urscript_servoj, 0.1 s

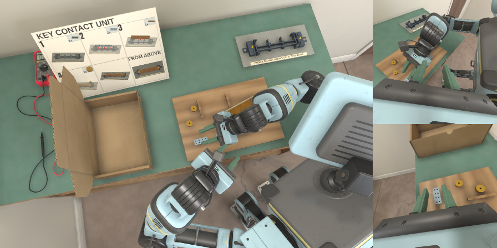R joints 109 3 -69 102 -121 69 24, 473 187 89, 26 69 -68, 94 -35 1, 33. L joints 99 49 -9 128 -61 94 2, 366 185 267, 14 -78 -61, -98 -18 0, 40. Torso joints 284. Base. Camera 353 355 1049, 20 -14 -97, -55 -83 1
servoj([1.9058, 0.0583, -1.2066, 1.7835, -2.1087, 1.2015, 0.4144]) # right
rq_move(178) # right
servoj([1.7317, 0.8630, -0.1654, 2.2407, -1.0675, 1.6393, 0.0414]) # left
rq_move(163) # left
set_torso([0.284])
set_base([0.000, 0.000, 0.0000])

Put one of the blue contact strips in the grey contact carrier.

servoj([1.8572, 0.0593, -1.2434, 1.7720, -2.1516, 1.1586, 0.3969]) # right
